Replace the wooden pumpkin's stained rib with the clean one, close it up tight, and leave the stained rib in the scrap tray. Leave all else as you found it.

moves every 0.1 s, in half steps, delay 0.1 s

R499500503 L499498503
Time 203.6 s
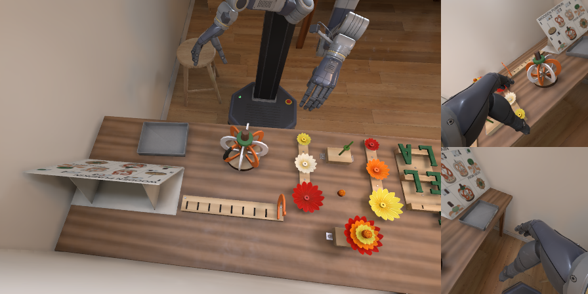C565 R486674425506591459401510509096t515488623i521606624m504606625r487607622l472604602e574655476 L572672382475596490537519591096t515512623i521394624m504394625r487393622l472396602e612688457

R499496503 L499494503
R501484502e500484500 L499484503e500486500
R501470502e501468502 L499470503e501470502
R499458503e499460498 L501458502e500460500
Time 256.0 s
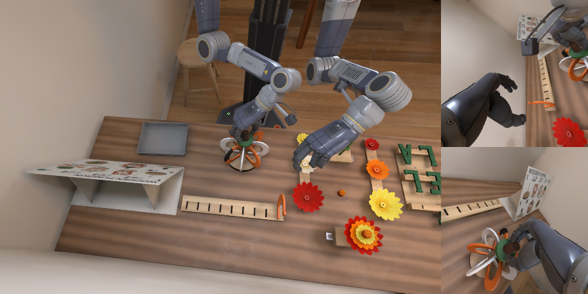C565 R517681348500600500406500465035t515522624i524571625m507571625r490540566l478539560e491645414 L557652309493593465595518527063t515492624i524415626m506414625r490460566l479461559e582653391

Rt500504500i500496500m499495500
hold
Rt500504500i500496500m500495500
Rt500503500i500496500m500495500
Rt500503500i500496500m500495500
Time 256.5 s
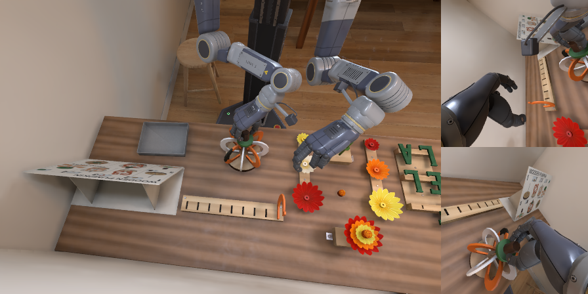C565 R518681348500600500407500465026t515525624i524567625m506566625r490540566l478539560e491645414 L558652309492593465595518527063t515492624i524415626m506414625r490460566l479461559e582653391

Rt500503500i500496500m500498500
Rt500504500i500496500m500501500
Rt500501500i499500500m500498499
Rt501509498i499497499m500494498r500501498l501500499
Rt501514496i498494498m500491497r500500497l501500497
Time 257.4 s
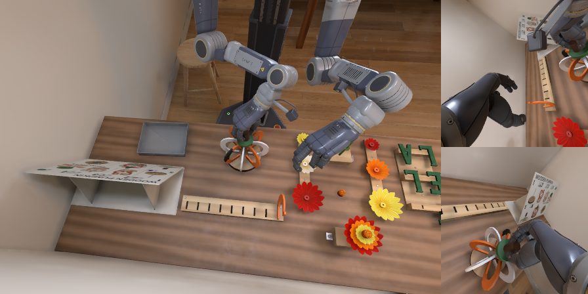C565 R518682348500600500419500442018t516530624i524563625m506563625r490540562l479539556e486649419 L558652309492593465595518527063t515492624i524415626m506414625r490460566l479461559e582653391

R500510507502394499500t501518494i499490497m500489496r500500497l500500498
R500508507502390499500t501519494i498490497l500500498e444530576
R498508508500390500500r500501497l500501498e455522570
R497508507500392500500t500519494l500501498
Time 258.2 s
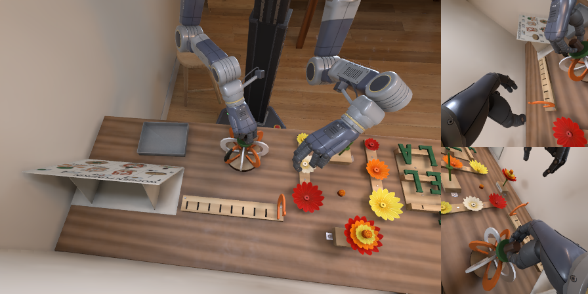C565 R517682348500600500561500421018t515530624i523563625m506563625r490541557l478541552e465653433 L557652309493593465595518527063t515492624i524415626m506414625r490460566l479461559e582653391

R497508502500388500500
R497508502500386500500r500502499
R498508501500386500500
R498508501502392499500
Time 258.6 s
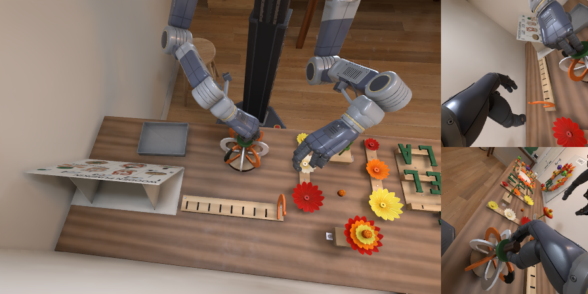C565 R517682348500600499600500494018t515530624i523563625m506563625r490543556l478541551e459641415 L557652309493593465595518527063t515492624i524415626m506414625r490460566l479461559e582653391

R501508502502404499500
R504506502500438500500
R502506503500476500500
hold
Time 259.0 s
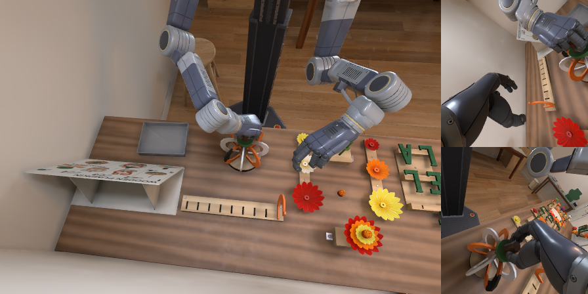C565 R517682348500600500592500540018t516529624i523562625m506562625r490543556l478541551e463632403 L557652309493593465595518527063t515492624i524415626m506414625r490460566l479461559e582653391

hold
R499498503
Rt499520493i499491497l500501500
R501500502
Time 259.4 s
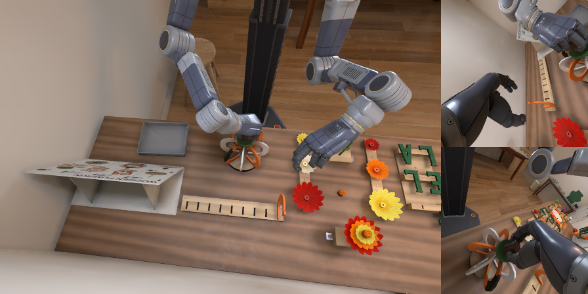C565 R517682348500600500592500540018t516529624i523562625m506562625r490543556l478541551e463632403 L557652309493593465595518527063t515492624i524415626m506414625r490460566l479461559e582653391

hold
hold
R499498503
hold
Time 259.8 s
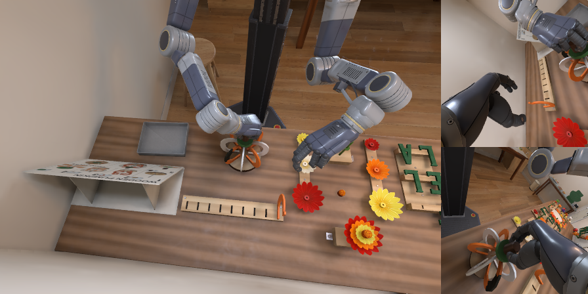C565 R517682348500600500592500540018t515529624i524562625m506562625r490543556l478542551e463632403 L557652309493593465595518527063t515492624i524415626m506414625r490460566l479461559e582653391

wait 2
R500504504t499512497i499495499m500494498
R502508503500502500500t500502500i500499500m500499500
R502506503500506500500t500499500i500501500m500501500
R499502503500514500500t500498500i500503500m500503500
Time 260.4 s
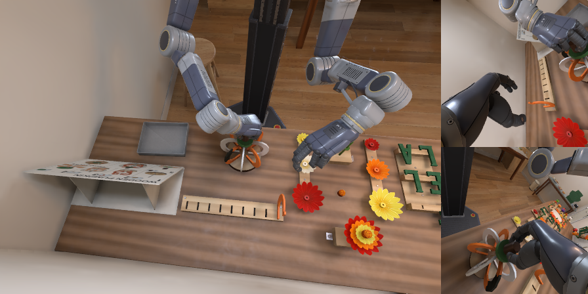C565 R517682348500600500592500539019t515528624i524562625m506563625r490543556l478542551e463632403 L557652309493593465595518527063t515492624i524415626m506414625r490460566l479461559e582653391

R498496501500534500500t500498500i500504500m500504500
R497494502500556500500t500495500i500507500m500508500r500499501l500499501
R494494506500582500500i500506500r500499502l501498504
R495496508500602500500t500497500i500505500r500498506l500499503
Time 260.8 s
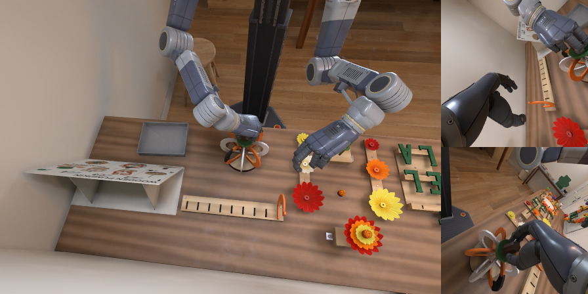C565 R517682347500600500599500515027t515525624i524567625m506568625r490543556l478542551e460637410 L558652309492593465595518527063t515492624i524415626m506414625r490460566l479461559e582653391

R499498506500608500500m500501500r500499504l501498505
R502498506500610500500r500497504l500500503
R503500505500608500500r500498504l500500503
R504500502501606502500l500500502
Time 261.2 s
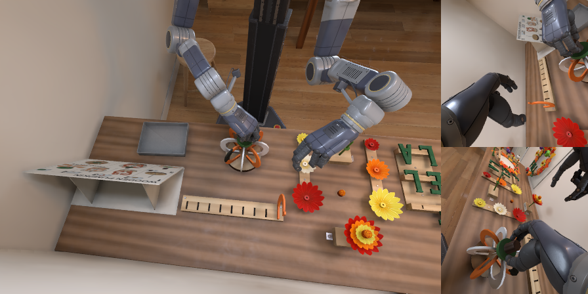C565 R517681349500600500572500431035t515522624i524571625m506572625r490540562l478540557e465653433 L557652309493593465595518527063t515492624i524415626m506414625r490460566l479461559e582653391

R504500502501604502500
R504500502500602500500r500501501e545510504
R502500503501602502500r500501501l501500501
R502502503501604502500r500501501
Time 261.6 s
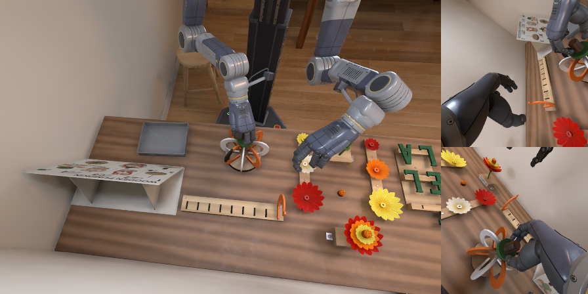C565 R517681348501600500512500401035t515522624i524572625m506572625r490539565l478540558e472655436 L558652309493593465595518527063t515492624i524415626m506414625r490460566l479461559e582653391

R503500501501608502500
R503500498501610502500r500500501l500499501
R502498499502606503500
R500498500502598503500
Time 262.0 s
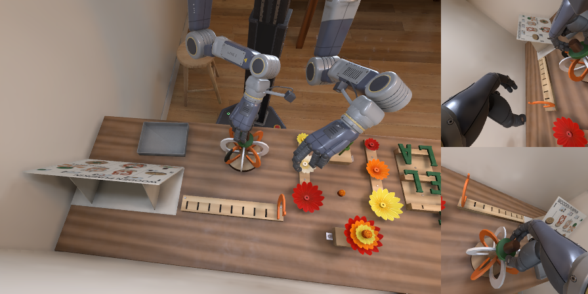C565 R518681348501600500436501423035t515522624i524572625m506572625r490540566l479540559e481651424 L557652309493593465595518527063t515492624i524415626m506414625r490460566l479461559e582653391

R498498501501568502500
R499498503500530500500
hold
hold
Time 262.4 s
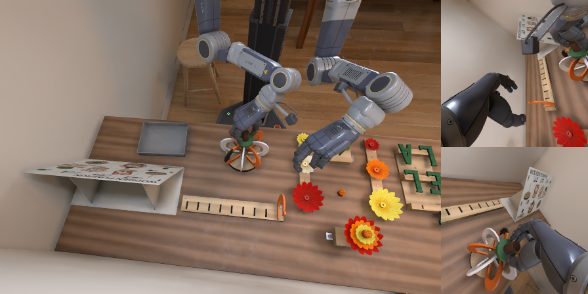C565 R518681348500600500407500464035t515522624i524572625m506572625r490540566l478539560e491645415 L558652309492593465595518527063t515492624i524415626m506414625r490460566l479461559e582653391

hold
hold
Rt500505500i500496500m500495500
R499498503
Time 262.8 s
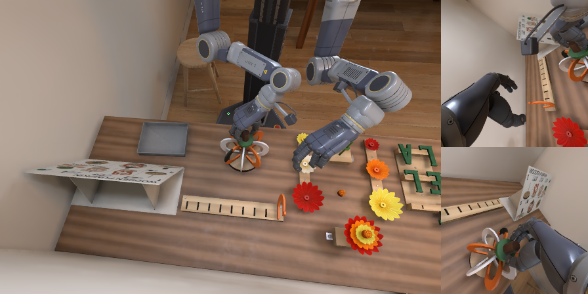C565 R518681348500600500407500464035t515522624i524572625m506572625r490540566l478539560e491645415 L557652309493593465595518527063t515492624i524415626m506414625r490460566l479461559e582653391

Ri500496500m500495500
Rt500504500i500496500m500495500
Rt500504500i500496500m500495500
Rt500504500i500496500m500495500
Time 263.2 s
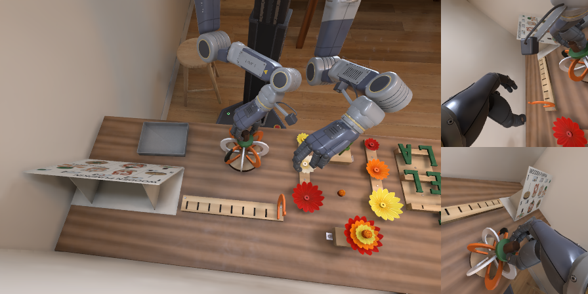C565 R518681348500600500407500464023t515528624i524566625m506565626r490540566l478539560e491645415 L558652309493593465595518527063t515492624i524415626m506414625r490460566l479461559e582653391

Rt500499500i499500500m500499499
Rt501508498i499497499m500496498r500500499l500500499
Rt502516495i499493498m500492496r500500497l501500497
Rt502521493i499490497m499489496
R499500503500494500500r500500497l501501497
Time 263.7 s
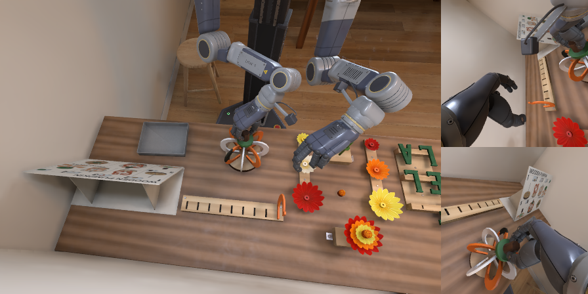C565 R518681348500600500407500464019t515530624i524564625m506564625r490540564l479539558e491645415 L558652309493593465595518527063t515492624i524415626m506414625r490460566l479461559e582653391

R499504503500470500500i498490497m499489496r500500497l501501497
R499508503500442500500r500500497
R498510504500416500500t501519494r500500497l500500498e441532552
R499508506500396500500r500500497l500500498
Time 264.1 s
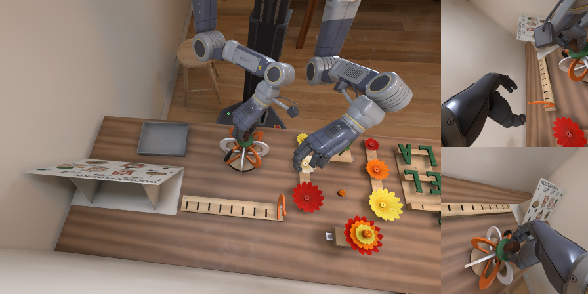C565 R518682348500600500422500437018t515530624i523564625m505563625r490540561l479540555e487648418 L558652309492593465595518527063t515492624i524415626m506414625r490460566l479461559e582653391

R499508506502388499500
R499508506502390499500r500501498l500501498
R499508506499394498500
R499508506499394498500e464506533
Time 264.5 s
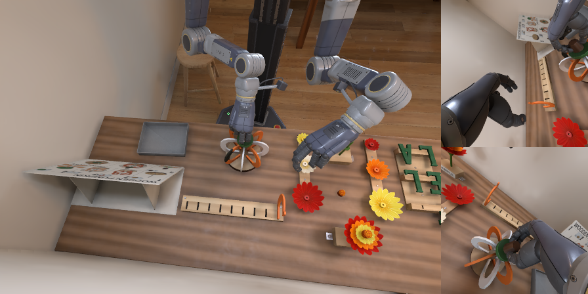C565 R517682348500600501493501400018t516530624i523564625m505563625r490540558l479540552e475655433 L557652309493593465595518527063t515492624i524415626m506414625r490460566l479461559e582653391

R499508506500394500500t500519494r499501499l500501499e455492500
R498508504500396500500e453482475
R498508504502394499500
R498508504502388499500r500502499
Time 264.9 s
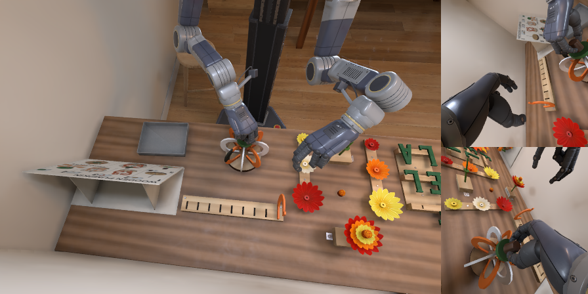C565 R517682348500600500566500425018t515530624i523564625m505563625r490541557l478542551e466653434 L557652309493593465595518527063t515492624i524415626m506414625r490460566l479461559e582653391

R499508503502386499500
R499508503502386499500
R499508503502390499500
R502508503502400499500
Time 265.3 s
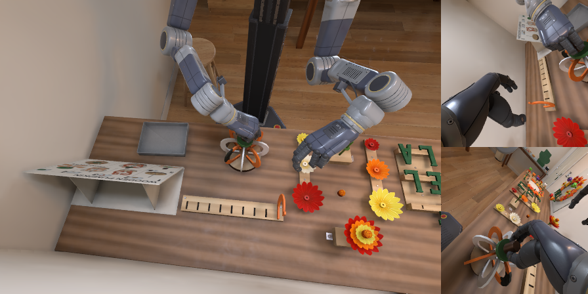C565 R517682347500600500600500500018t515530624i523564625m505563625r490543556l478542551e459642416 L557652309493593465595518527063t515492624i524415626m506414625r490460566l479461559e582653391

R503506505502430499500
R503506505500468500500
R502506506500492500500
Rt499520494m501491497
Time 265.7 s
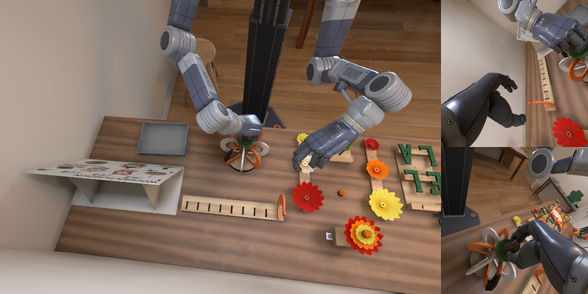C565 R517682347500600500592500540018t516530624i523563625m505562625r490543556l478542551e464632403 L557652309493593465595518527063t515492624i524415626m506414625r490460566l479461559e582653391

R499498503500500500500
hold
hold
hold
hold
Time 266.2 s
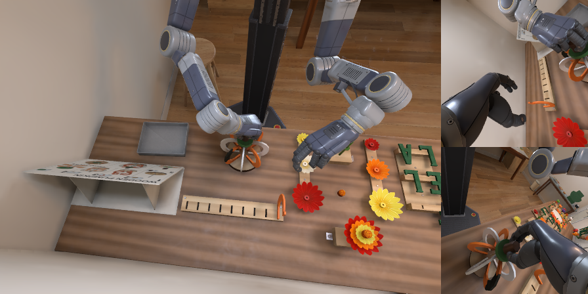C565 R517681347500600499592500540018t515530624i523563625m506563625r490543556l478542551e464632403 L557652309493593465595518527063t515492624i524415626m506414625r490460566l479461559e582653391

R499498503
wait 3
R502504503t499513496i499494498m500493497
R502508503500502500500t500503499i500499499m500498499
R502506503502506499500t500499500i500501500m500501500
R499502503502514499500t500498500i500503500m500503500
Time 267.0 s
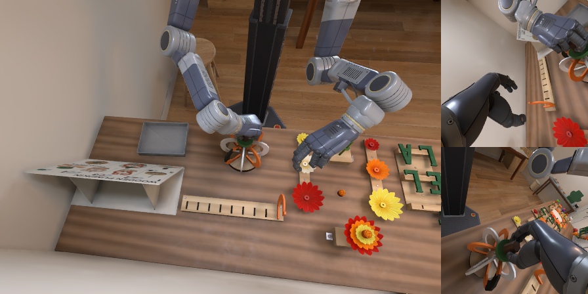C565 R517682347500600499592500540019t515528624i524563625m507563625r490543556l478542551e464632403 L557652309493593465595518527063t515492624i524415626m506414625r490460566l479461559e582653391

R499496503500534500500t500498500i500504500m500504500
R497494502500556500500t500496500i500506500m500507500r500500501l500500501
R494496506500582500500t500495500m500507500r500499502
R495498508501602502500t501497500m500504500r500498506l501498505
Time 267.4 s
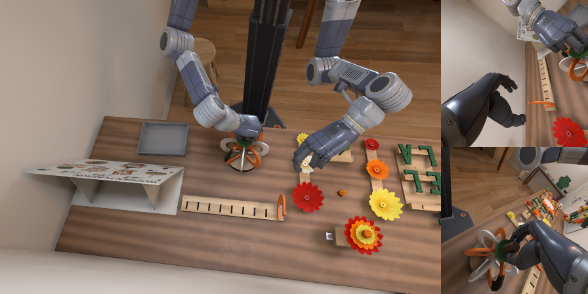C565 R517682347500600500599500515027t514525624i524568625m507568625r490543556l478542551e461637409 L558652309492593465595518527063t515492624i524415626m506414625r490460566l479461559e582653391

R499498506500610500500i500502501r500499504l500499503
R500498504500610500500l501497504
R503498505500608500500r500500502l501498503
R505500504501606502500
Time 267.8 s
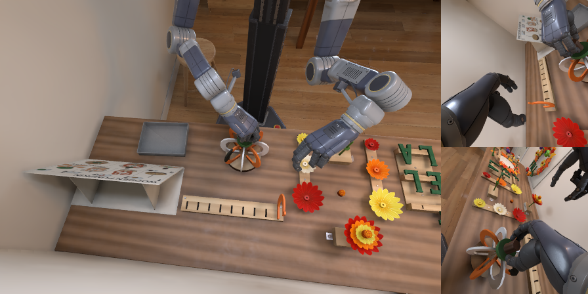C565 R517681348500600501579500439034t515522624i524572626m507572625r490541561l478540555e463650429 L557652309493593465595518527063t515492624i524415626m506414625r490460566l479461559e582653391

R504500502501604502500r500500502l500500502
R502500503499602503500r500500502e547510506
R502502503499602503500r500500502
R504502502501604502500r500500502l500501501
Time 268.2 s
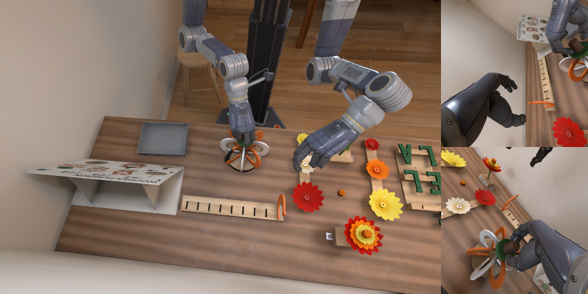C565 R517681348501600500512500401035t515522624i524572626m507572625r490541564l479538558e472655436 L557652309493593465595518527063t515492624i524415626m506414625r490460566l479461559e582653391

R503500501501608502500
R502500499501610502500r500499501
R502498499501606502500
R500496500501598502500
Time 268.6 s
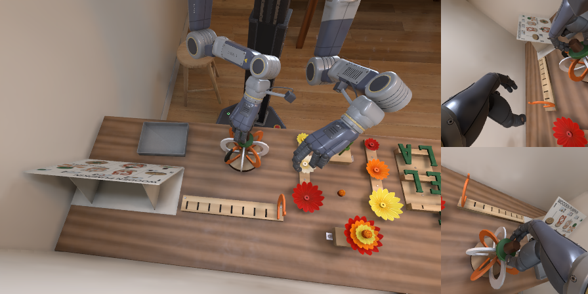C565 R518682348501600500436501423035t515522624i524572626m507572625r490541566l478539559e482651424 L557652309493593465595518527063t515492624i524415626m506414625r490460566l479461559e582653391

R498498501501568502500
R499498503501530502500
hold
hold
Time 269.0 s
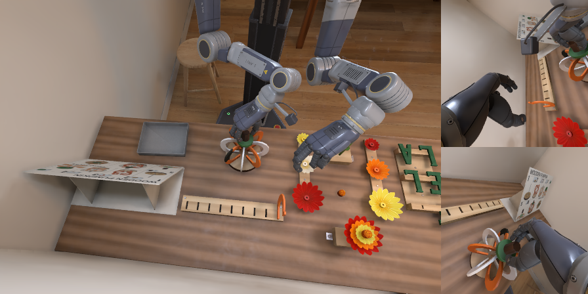C565 R518681347500600500407500464035t515522624i524572626m507572625r490540566l478539559e492645415 L558652309492593465595518527063t515492624i524415626m506414625r490460566l479461559e582653391

hold
hold
Rt500505500i500494500m500495500
hold
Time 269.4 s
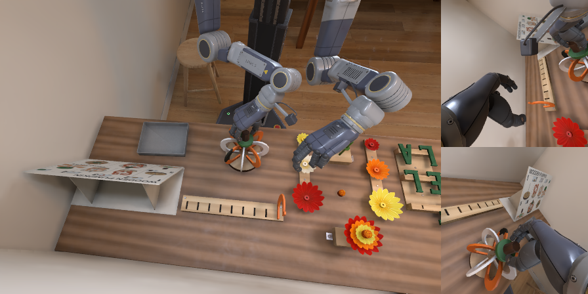C565 R518681347500600500407500464034t515522624i524572626m507572625r490540566l478539559e492645415 L557652309493593465595518527063t515492624i524415626m506414625r490460566l479461559e582653391

Ri500494500m500495500
Rt500504500i500494500m500495500
Rt500504500i500494500m500495500
Ri500498500m500495500
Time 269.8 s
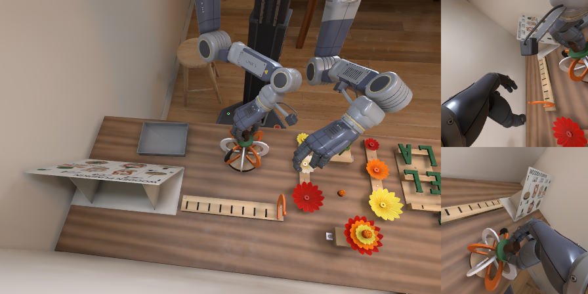C565 R518681347500600500407500464023t515527624i524565626m507566625r490540566l478539559e492645415 L558652309493593465595518527063t515492624i524415626m506414625r490460566l479461559e582653391

Rt500504499i499496499m500498499
Rt501512496i499493497m499495497r500501498l501500498
Rt501520493i498489496m499491495r500500497
Rt501520493i498489496m499490496r500500497l501500497
R499500503500494500500i498488496r500500497
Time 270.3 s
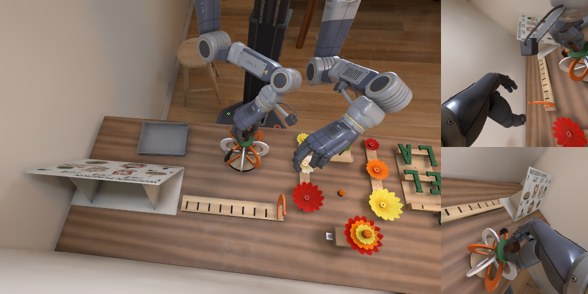C565 R518681347500600500407500464018t516530624i524562625m506564625r490540564l479539558e492645415 L558652309493593465595518527063t515492624i524415626m506414625r490460566l479461559e582653391

R499504506500470500500r500500497l500500498
R499508506499442498500r500500497l500500498
R500510507499416498500t501519494r500500497l500501498e443534551
R500508507500398500500
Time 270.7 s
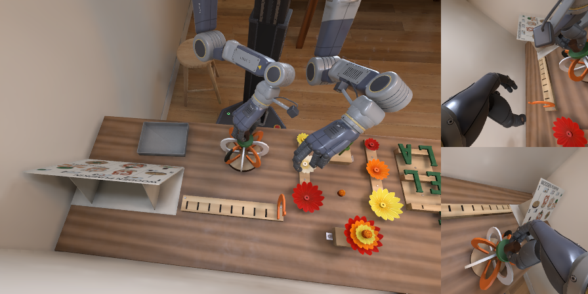C565 R518682347500600499422500437017t515530624i524562625m506563625r490540560l479539555e487648419 L558652309492593465595518527063t515492624i524415626m506414625r490460566l479461559e582653391

R498508508503392501500r500501497l500501498
R498508508503390501500
R497508507500394500500
R497508507499398498500r499501499l500501498e464504533
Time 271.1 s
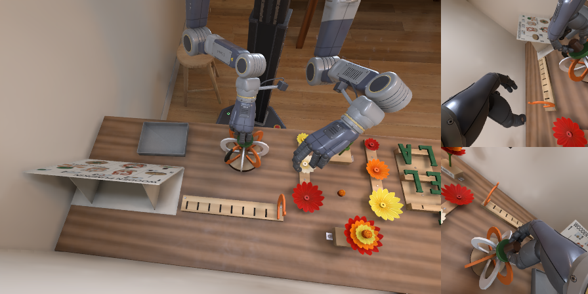C565 R518682348500600500492500400017t516530624i524562625m506563625r490541557l479541553e476655432 L558652309492593465595518527063t515492624i524415626m506414625r490460566l479461559e582653391

R497508507500398500500e457494504
R496508505500394500500
R497508502502392499500r500501499
R497508502502390499500
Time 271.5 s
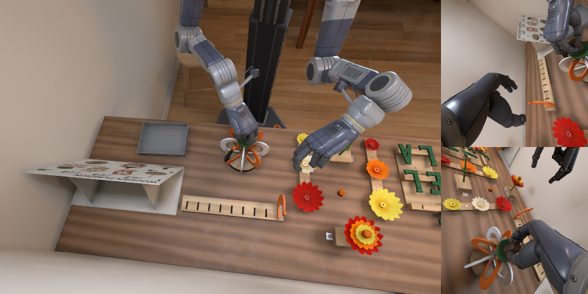C565 R517682348499600500565500424017t515530624i524562625m506563625r490542557l478542551e467654434 L558652309493593465595518527063t515492624i524415626m506414625r490460566l479461559e582653391

R497508502502390499500
R497508502502390499500
R498508501502396499500
R501508502502406499500
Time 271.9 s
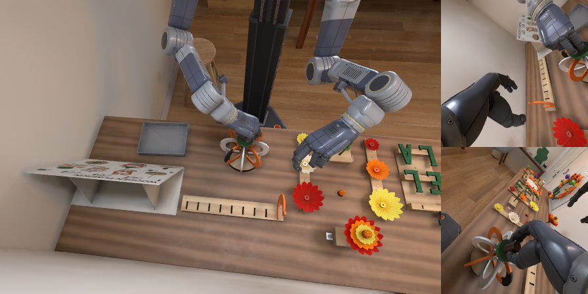C565 R517682348500600500600500505017t516530624i524562625m506563625r490542556l478542551e460640412 L557652309493593465595518527063t515492624i524415626m506414625r490460566l479461559e582653391

R501506502499438498500
R501506502499474498500
hold
hold
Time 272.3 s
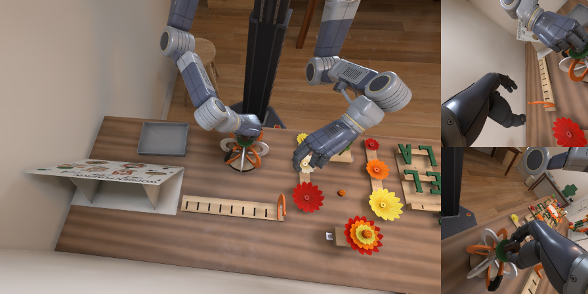C565 R517682348501600499595500532017t516530624i524562625m506563624r490542556l478542551e463634405 L557652309493593465595518527063t515492624i524415626m506414625r490460566l479461559e582653391

R501500502
Rt499520494r500501500
hold
hold
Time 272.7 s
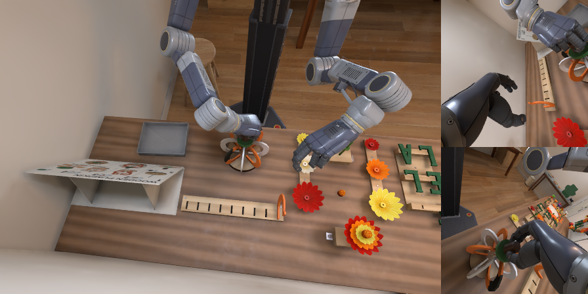C565 R517681348500600500595500532018t516530624i524562625m506563625r490543556l478542551e463634405 L557652309493593465595518527063t515492624i524415626m506414625r490460566l479461559e582653391

R499498503
hold
hold
hold
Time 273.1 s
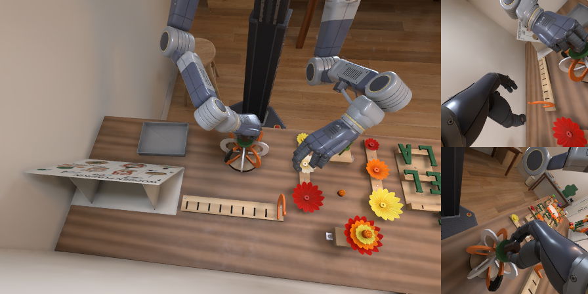C565 R517681348500600500595500532018t515530624i524561625m506563625r490543556l478542551e463634405 L557652309493593465595518527063t515492624i524415626m506414625r490460566l479461559e582653391

hold
R502504503t500511497i499494498m500495498
R504508502500502500500t500501500i500499500m500499500
R502506503501506502500t500499500i500502500m500501500
R501500502501514502500t500498500i500503500m500503500
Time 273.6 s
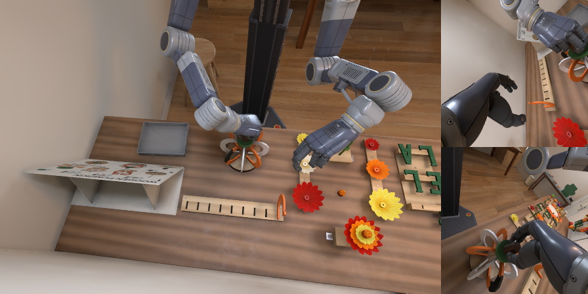C565 R517682348500600500595500531020t515527624i524562625m506563625r490543556l478542551e463634405 L557652309493593465595518527063t515492624i524415626m506414625r490460566l479461559e582653391

R498496501500534500500t500498500i500504500m500505500
R497494502500556500500t500495499i500508500m500507500r500499502l500499501
R496496505500580500500t500495500i500507500r500497503l500499504
R495496508500598500500t500497500r500497504l501498504
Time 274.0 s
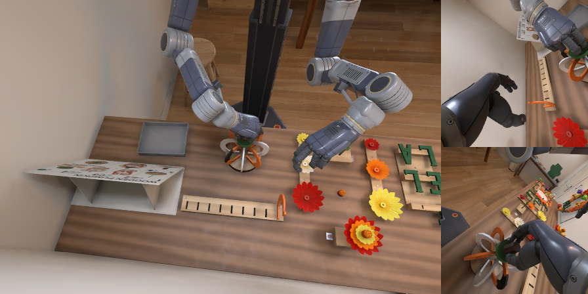C565 R517681347500600500599501489032t515523624i524570625m506570625r490542558l478541552e460643416 L558652309492593465595518527063t515492624i524415626m506414625r490460566l479461559e582653391

R497498507500606500500i500502500r500499506l501499505
R500498504500608500500m501501500l500500502
R504498502500608500500r500499503l500500502
R504500502500606500500r500500502l500500502
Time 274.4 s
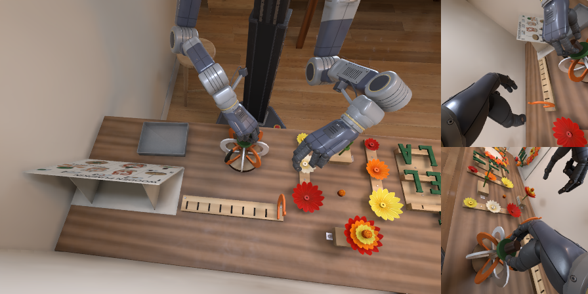C565 R517681348500600501568500427035t515522624i524571625m506571625r490540563l478540556e464651430 L557652309493593465595518527063t515492624i524415626m506414625r490460566l479461559e582653391

R502502503501604502500r500500502
R502500503501604502500l500500502
R504500502499604503500r500500501
R504502502499606503500e531482437
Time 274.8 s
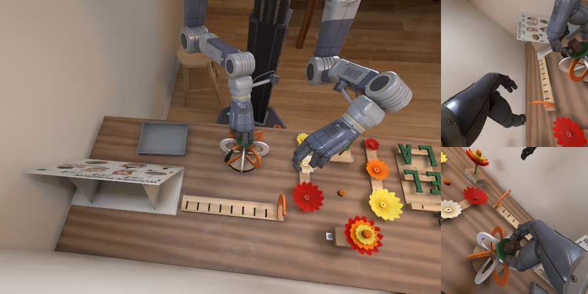C565 R517681348501600500495500400035t515522624i524571625m507572625r490540565l478540559e473655436 L557652309493593465595518527063t515492624i524415626m506414625r490460566l479461559e582653391

R503500501501608502500
R502500499501608502500
R500498500501602502500
R498498501501590502500
